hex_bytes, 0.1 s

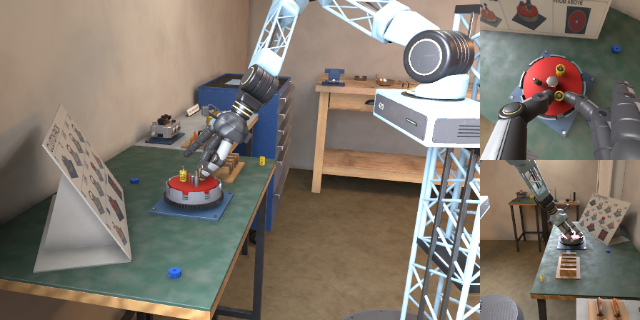R -86 406 1202, -52 84 -16, -30 0 95, 14, tips 0 -21 175, 30 105 172, 0 16 178, -30 102 174. Base. Camera 1353, 1 30 95, 100 -3 0

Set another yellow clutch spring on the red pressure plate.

800800800800800800EC18007DF80D8007F481380082D80D8007F380D800800800
